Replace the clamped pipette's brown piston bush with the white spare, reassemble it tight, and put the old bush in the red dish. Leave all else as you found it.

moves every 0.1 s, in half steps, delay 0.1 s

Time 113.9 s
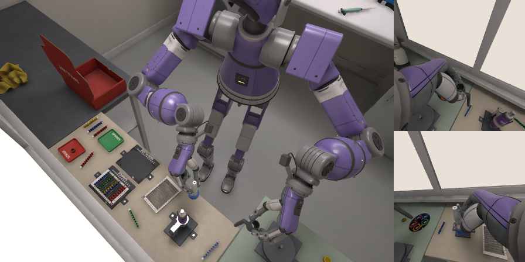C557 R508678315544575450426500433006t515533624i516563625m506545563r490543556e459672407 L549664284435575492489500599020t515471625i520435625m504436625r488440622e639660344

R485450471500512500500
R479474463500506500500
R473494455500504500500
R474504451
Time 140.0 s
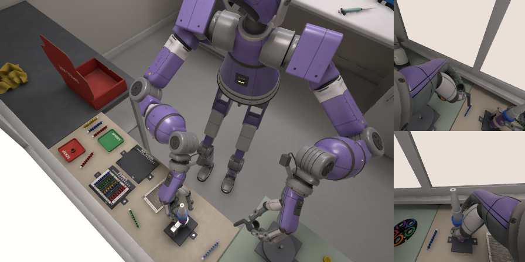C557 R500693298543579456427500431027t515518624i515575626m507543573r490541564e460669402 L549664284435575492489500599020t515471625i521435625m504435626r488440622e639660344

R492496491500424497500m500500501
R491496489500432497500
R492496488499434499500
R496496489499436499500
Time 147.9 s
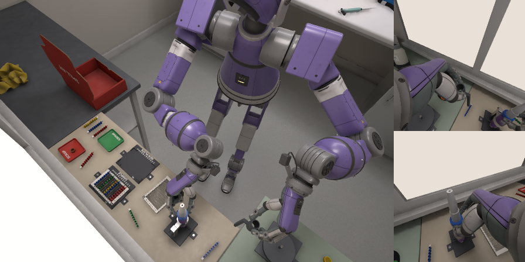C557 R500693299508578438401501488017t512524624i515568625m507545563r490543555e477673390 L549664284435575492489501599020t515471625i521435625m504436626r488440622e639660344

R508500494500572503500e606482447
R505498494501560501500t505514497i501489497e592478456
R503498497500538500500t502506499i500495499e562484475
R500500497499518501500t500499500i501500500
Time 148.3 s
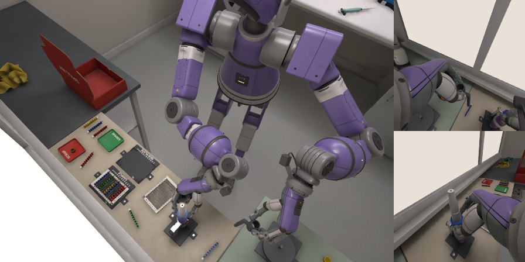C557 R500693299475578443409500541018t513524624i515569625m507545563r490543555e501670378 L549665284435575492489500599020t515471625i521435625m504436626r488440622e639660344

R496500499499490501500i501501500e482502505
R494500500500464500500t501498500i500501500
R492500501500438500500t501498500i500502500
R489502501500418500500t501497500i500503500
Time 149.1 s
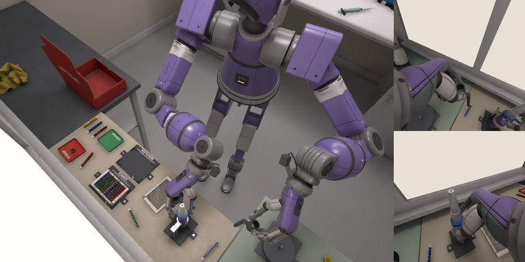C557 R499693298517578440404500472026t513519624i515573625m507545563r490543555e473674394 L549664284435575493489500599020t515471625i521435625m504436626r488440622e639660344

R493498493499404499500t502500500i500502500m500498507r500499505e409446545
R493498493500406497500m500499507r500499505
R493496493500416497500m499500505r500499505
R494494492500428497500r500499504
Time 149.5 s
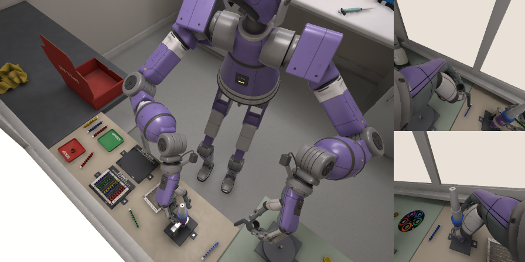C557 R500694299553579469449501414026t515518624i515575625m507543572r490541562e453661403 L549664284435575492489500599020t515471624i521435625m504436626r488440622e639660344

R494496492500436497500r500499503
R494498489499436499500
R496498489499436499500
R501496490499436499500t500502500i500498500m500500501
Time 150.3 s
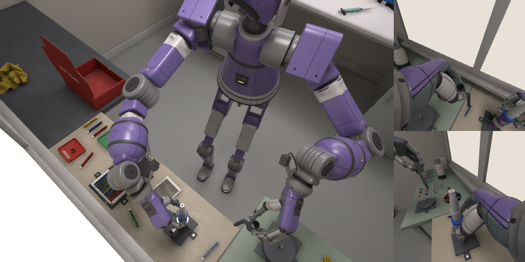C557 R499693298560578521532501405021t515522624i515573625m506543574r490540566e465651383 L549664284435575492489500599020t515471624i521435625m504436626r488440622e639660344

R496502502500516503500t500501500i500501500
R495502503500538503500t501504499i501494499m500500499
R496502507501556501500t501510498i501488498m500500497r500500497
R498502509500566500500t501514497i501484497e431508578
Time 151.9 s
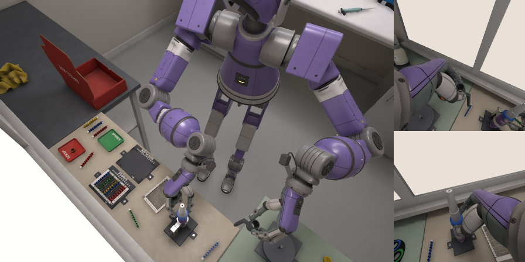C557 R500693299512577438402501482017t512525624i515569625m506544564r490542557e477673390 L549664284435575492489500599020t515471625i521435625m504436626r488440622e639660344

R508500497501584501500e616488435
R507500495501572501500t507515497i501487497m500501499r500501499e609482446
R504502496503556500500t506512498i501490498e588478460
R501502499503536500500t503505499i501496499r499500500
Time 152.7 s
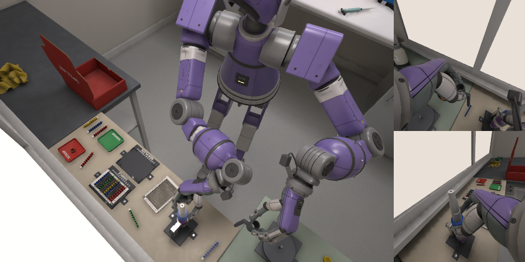C557 R500693298477577441407500537021t511522624i515571625m506544563r490542556e496671381 L549664284435575493489500599020t515471625i521435625m504436626r488440622e639660344

R490504502503418500500t501498500i500503500
R490502502501408499500t500498500e378512571
R492502501501406499500i500501500e381492571
R491500498500406500500t500498500m500500503r500499503
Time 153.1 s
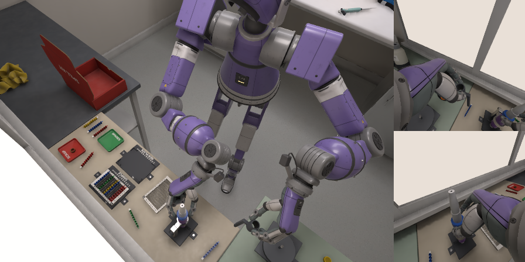C557 R499693298513578439402500479025t512519624i515574625m506544564r490542556e473674394 L549665284435575493489500599020t515471625i521435625m504436626r488440622e639660344

R493500496500404500500t501499500i500501500m500499506r500499505
R494502498501406499500t502500500m500500506r500499505e415448539
R494500495501408499500t502500500m500500506r500499505
R493496493501418499500m500500504r500499504
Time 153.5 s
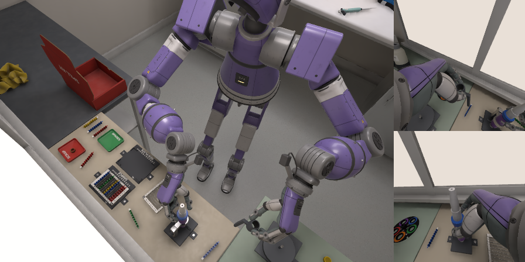C557 R500694299548578461437500422026t514518624i515575625m506544570r490541562e455664403 L549665284435575493489500599020t515471625i521435625m504436626r488440622e639660344

R494496492499428499500m500500503
R494498492499436499500
R492496491500438500500r500500501
R498496490501436499500
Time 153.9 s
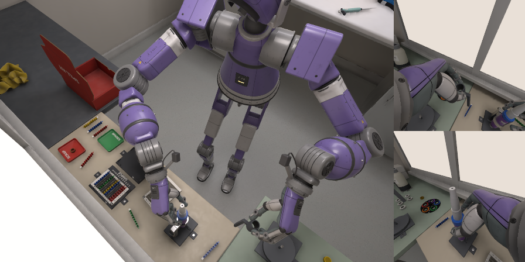C557 R499694298561579491484501401026t514518624i515575625m506544573r490540565e453654398 L549664284435575492489500599020t515471625i521435625m504436626r488440622e639660344

R501496490500436497500t501504500i500497500m500500501r500500501
R504498493499440499500t501505500i500496500
R504498496497448500500t500505500i499496500
R504500498499468501500t500504500i499500500
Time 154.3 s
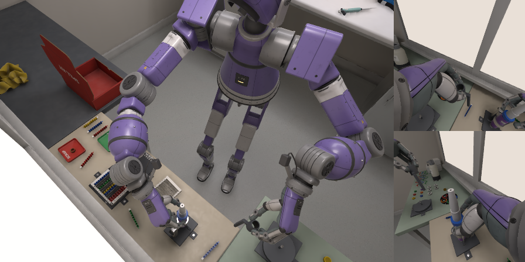C557 R499693298561578516524501403022t515521624i515573625m506543574r490540566e462653387 L549664284435575492489500599020t515471625i521435625m504436626r488440622e639660344

R500500500500486500500t500501500i500499500 Lt502490497
R497500500500496500500t500505499i501493499m500500499r500500499
Rt501511497i502487497m500500497r500500497
Rt501514496i502484496
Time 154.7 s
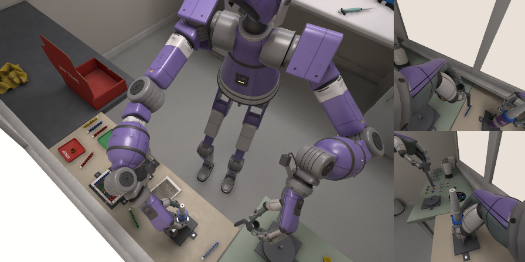C557 R499693298558578524539500408018t515525624i515572625m506543573r490540565e468650380 L549664284435575492489500599020t515471624i521435625m504436626r488440622e639660344

Rm500500497r500500497
R499500501500504500500t501514497i501485497m500500497r500500497
R497502503501524501500i502485497m500500497r500500497
R496502504501546501500m500500497r500500497
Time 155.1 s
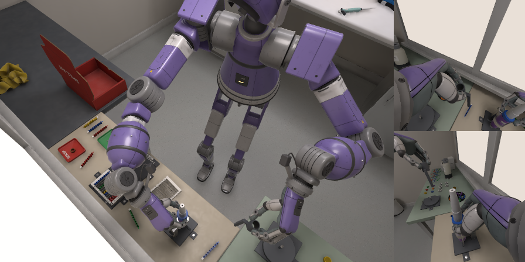C557 R499693297559578523536500407017t515525624i515571625m506544569r490540561e468650381 L549664284435575493489500599020t515471624i521435625m504436626r488440622e639660344

R496502507500560500500m500500497r500501497e427518580
R498502509500564500500
R499502510500562500500t502514496m500500497r500501498e453504560
R501502508499562499500e473518548
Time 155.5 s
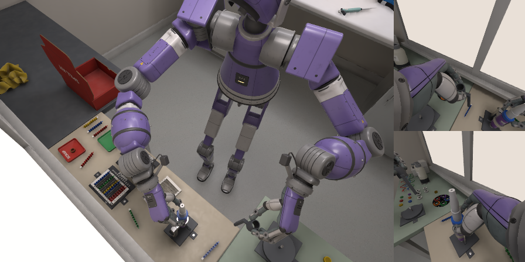C557 R499693298562578494489501401016t514526624i516571626m506544565r490541558e452654398 L549665284435575493489500599020t515471624i521435625m504436626r488440622e639660344

R503502508499562499500
R503502508500564500500t504513497m500501498r500501499
R505504507500572500500
R506502505500582500500
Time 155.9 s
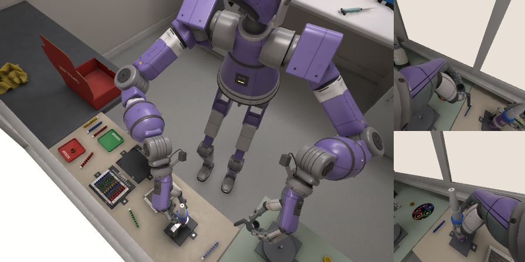C557 R499693299555578470451501413016t514527623i516572626m506544563r490542556e452658403 L549664284435575493489500599020t515471624i521435625m504436626r488440622e639660344

R506500505499580502500
R506500502499566502500i501483496r500501499
R503498500500540500500e537518476
R501500498500516500500t507513497
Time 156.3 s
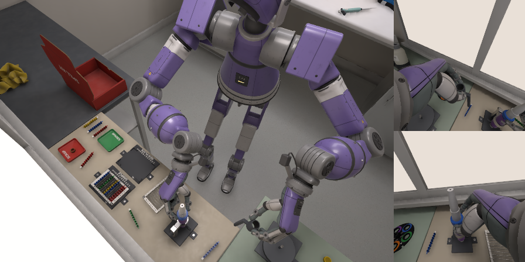C557 R500693299533578447415500447016t513526623i516571626m506545563r490543556e462670400 L549664284435575493489500599020t515471624i521435625m504436626r488440622e639660344

R500500497
hold
R500500497502502501500
R503500497502510501500i501486496
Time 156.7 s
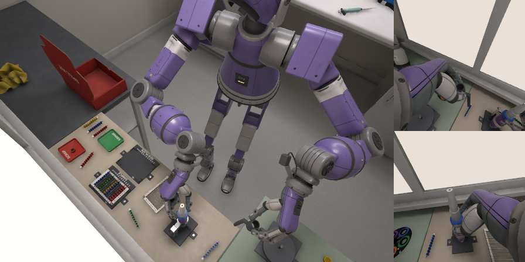C557 R499693299531578445413500450017t515525624i516570625m506545563r490543555e464670399 L549664284435575492489500599020t515471624i521435625m504436626r488440622e639660344

R503500497500518500500
R503500497500526500500
R504500498500534500500
R504500498501534501500e539504471 Lt500491498
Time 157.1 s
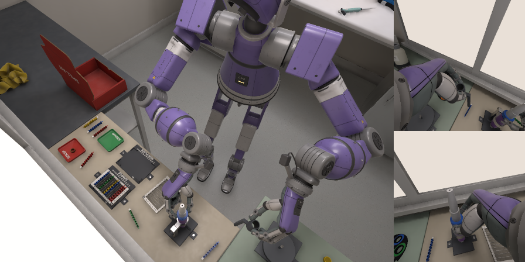C557 R499693299524577441407500463018t515525624i515569625m506545563r490543555e467672397 L549664284435575492489500599020t515471624i521435625m504436626r488440622e639660344

R504500498501526501500
R503500497500516500500
R500500497
hold
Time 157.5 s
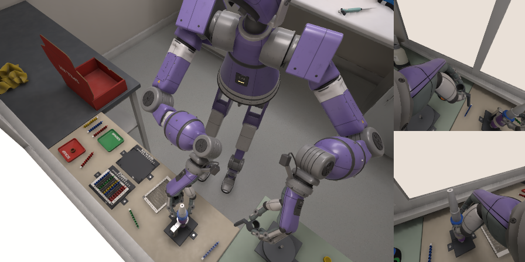C557 R500693299514577438402500478018t515525624i515570625m506545563r490543555e474673393 L549664284435575492489500599020t515471625i521436625m504436626r488440622e639660344

hold
Rt505520495i502482495m500500501r500500501
R500500497503502500500t507534487i505469488r500499502
Rt508545478i508458479r500499501
Rt508545478
Rt509545478i507457478r500501499
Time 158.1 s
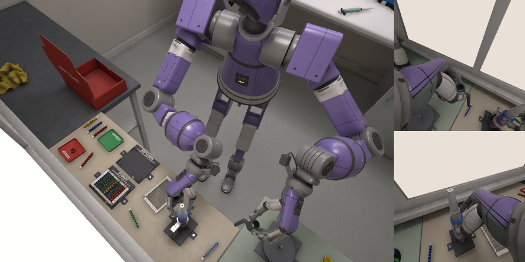C557 R500693299514578439402500479016t514526624i517569625m506545563r490543557e474673392 L549664284435575492489500599020t515471625i521436625m504436626r488440622e639660344

R498500496500502500500i507457477m500500499
R500500497500508500500i508457478
R500500497500514500500
R500500497501520501500
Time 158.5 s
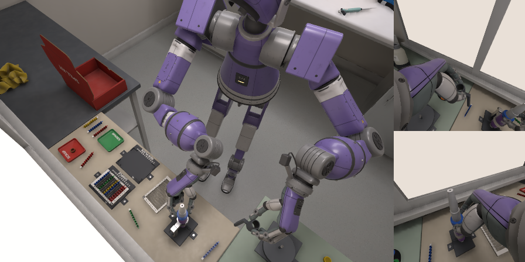C557 R500693299512578438402501482015t514526624i515569625m506545563r490543556e476673392 L549664284435575492489500599020t515471625i521436625m504436626r488440622e639660344

R500500497501524501500
R500500497500524500500
R500500497500520500500
R500500497501512501500
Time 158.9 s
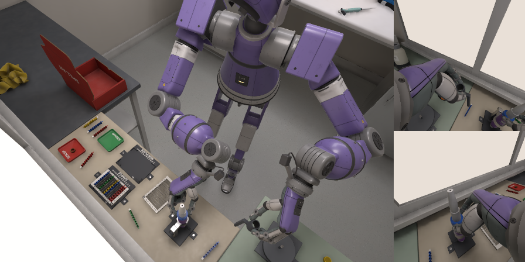C557 R500693299503578437400501495016t514526624i515569625m506545563r490543556e480674389 L549664284435575492489500599020t515471625i521436625m504436626r488440622e639660344

R498500496501506501500
R497500497
Lt502490498
R497500497500502500500
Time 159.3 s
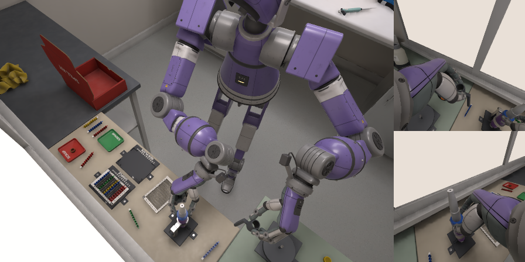C557 R500693299499578437400500501016t515526624i515569625m506545563r490543556e483673388 L549664284435575492489500599020t515471625i521436625m504436626r488440622e639660344

R498500496500508500500
R498500496500514500500
R498500496500522500500e524490479
R500500497503526500500
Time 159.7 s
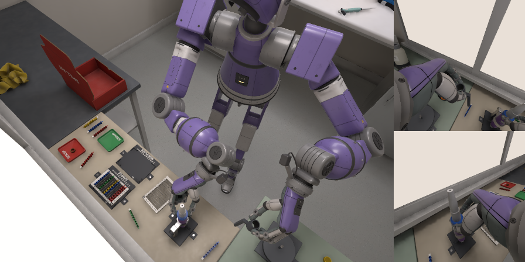C557 R500693299497577437400500506016t514526624i515569625m506545563r490543556e485673387 L549664284435575492489500599020t515471625i521436625m504436626r488440622e639660344

R498500496503524500500
R498500496500520500500e520486480
R497500497500512500500
Rt510545477
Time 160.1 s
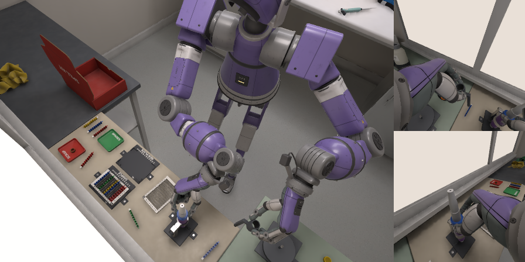C557 R501693299487578438402501522016t514526624i515569625m506545563r490543556e490671383 L549664284435575492489500599020t515471625i521436625m504436626r488440622e639660344

hold
hold
R496500496501508501500
R497500497500516500500e515484484
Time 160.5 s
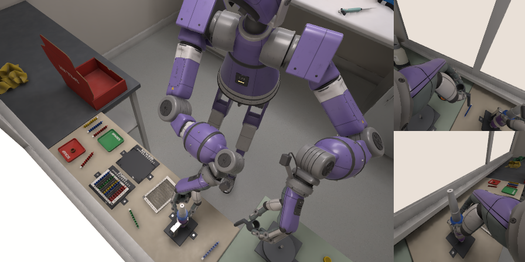C557 R501693299486578439403501524016t514526624i515569625m506545563r490543556e490671382 L549664284435575492489500599020t515471625i521436625m504436626r488440622e639660344

R498500496500524500500
R498500496500528500500
R498500496500526500500e547498486
R496500496501520501500e549506495
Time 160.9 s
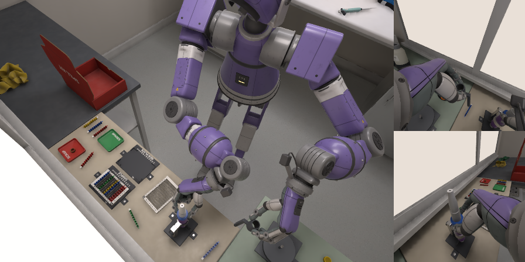C557 R501693299476577441408501539016t513526624i515569625m506545563r490543556e495668379 L549664284435575492489500599020t515471625i521436625m504436626r488440622e639660344

hold
hold
hold
hold
R499500499500500500500
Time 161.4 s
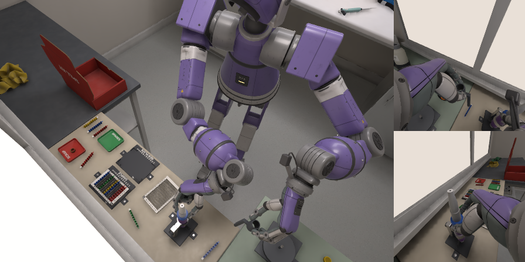C557 R501693299472577443410500544016t513526624i515569625m506545563r490543556e502669378 L549664284435575492489500599020t515471625i521436625m504436626r488440622e639660344

Rt512545477i509458479 Lt500490497m501503498
hold
hold
hold
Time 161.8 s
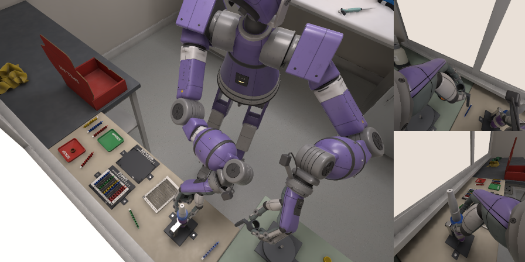C557 R501693299472577443410500544016t515526624i514569625m506545563r490543556e502669378 L549664284435575492489500599020t515471624i521436625m504436625r488440622e639660344

R500500500500500500500
hold
R498500499
hold
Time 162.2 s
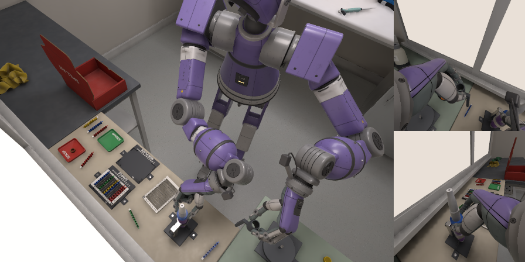C557 R501693299472577443410500544016t517526624i515569625m506545563r490543556e502670379 L549664284435575492489500599020t515471624i521436625m504436625r488440622e639660344

hold
R496500496t504527491i504475492
R493498496501502499500t500503500i500497500
R493498496t500499500i500501500e493492493
R494500498501500499500t501500499i500502500e491492495
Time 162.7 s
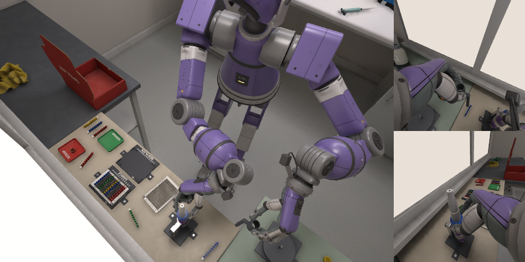C557 R501693299472577443411500545018t515524625i514569625m506545563r490543556e502669378 L549664284435575492489500599020t515471624i521436625m504436625r488440622e639660344

Rt502500499i500502500
Rt502500500i500503500
R497502500503498500500t501493500i500508500m500499504r500498503
Rt500493500i500506500m500499506r500499505
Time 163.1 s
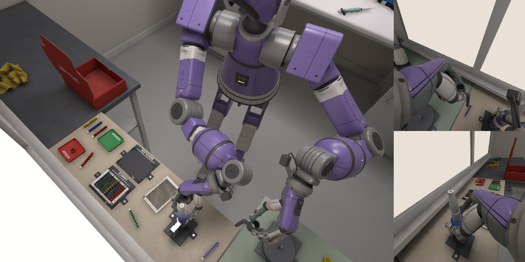C557 R500693299472578443410500544023t516521624i514573625m506544563r490543556e501668378 L549664284435575492489500599020t515471624i521436625m504436625r488440622e639660344

R500500500500500500500i501502500m500500506r500499505
Rt499499500m500500506r500499506 Lt502490498m500502500
Rt499501500m500500506
Rt499502500r500499504
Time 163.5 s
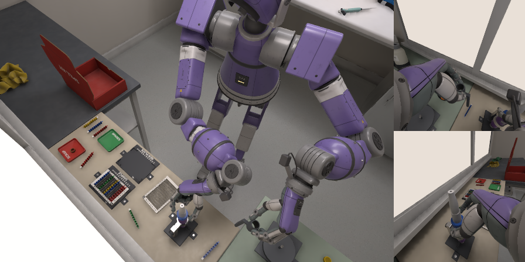C557 R500693299472578443410500544030t515515624i515577625m506543572r490541564e500668378 L549665284435575493489500599020t515471625i521436625m504435625r488440622e639660344

hold
hold
R503498500
hold
hold
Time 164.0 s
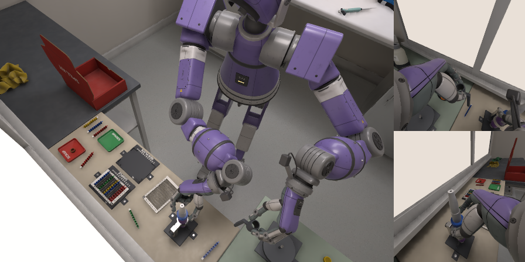C557 R500693299472578444410500544029t515516624i515577625m506544574r490541566e501668378 L549664284435575492489500599020t515471625i521436625m504435625r488440622e639660344

hold
R500500500500498500500
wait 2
R499500499500496500500t500502500i500499500e487498499
R497500500500482500500t500507500i500494500e458498505
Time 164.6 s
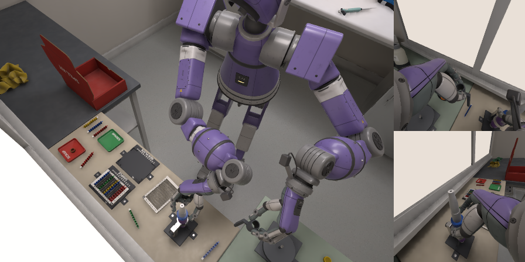C557 R500693299473578443410500543029t515516624i515577625m506544574r490541566e500668378 L549664284435575492489500599020t515471625i521436625m504435625r488440622e639660344

R494500500500464500500t500501500i500499500e430498516
R492502501500444500500t501508499i501493499m500500499r500500499
R492502501500426500500t500498500i500502500m500500501r500499500e393508552
R492502501501418499500m500500501
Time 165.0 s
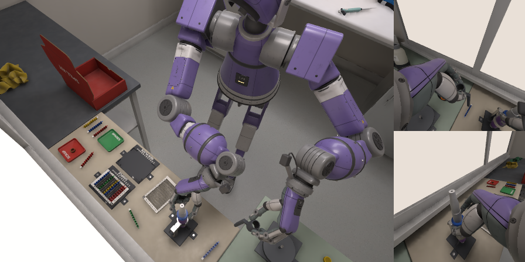C557 R500693298488578438402500520022t515521624i516573625m506544574r490541566e487669382 L549664284435575492489500599020t515471625i521436625m504435625r488440622e639660344

R490498499501416499500t499496501i499504501r500500501e389488565
R491498498500414500500e398478565
R493498496500416500500e409468558
R494498498499428499500e432468544
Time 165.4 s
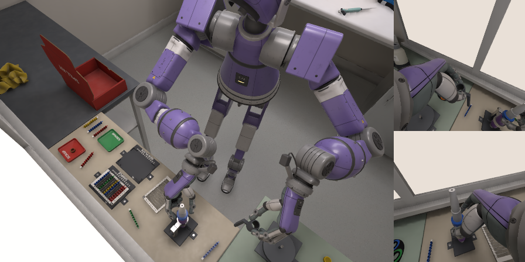C557 R500694298525578443408500460027t515518625i515576626m506544575r490540566e465667394 L549664284434575493489500599020t515471625i521436625m504435625r488440622e639660344

R496498496499444499500
R497498497499468499500
R497498497
hold
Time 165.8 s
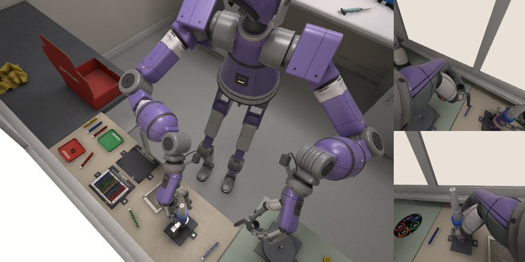C557 R500693298546578457432500427027t515518625i515576626m506544575r490540566e454661401 L549664284435575493489500599020t515471625i521436625m504435625r488440622e639660344

hold
hold
hold
R501498499501502499500t500508500i500494500
R501496499501504499500t500514500i500488500
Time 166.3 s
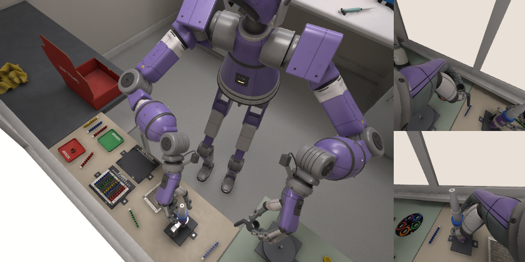C557 R500693298546578457432500427026t515518625i515575626m506544575r490540566e454661401 L549664284435575492489500599020t515471625i521436625m504435625r488440622e639660344

R500496497500504500500t500513500i500487500
Rt501509498i501491498m500500499r500500499
Rt503527490i504474490m500500497r500500497
Rt505542480i507461480
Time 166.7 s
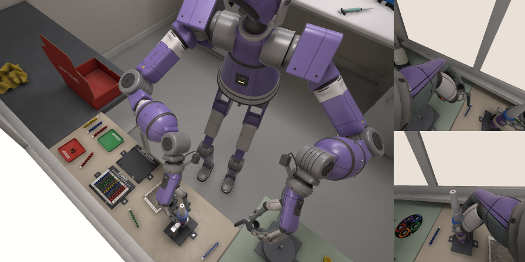C557 R500693298545578456430500428017t515524625i515570626m507544574r490540566e455661401 L549664284435575492489500599020t515471625i521436625m504435625r488440622e639660344

Rt506545477i508458478m500500497r500500497
Rt506548475i509455476m500500497r500500497
Rm500500497r500500497
Rt506546476i508454475m500500497r500500497
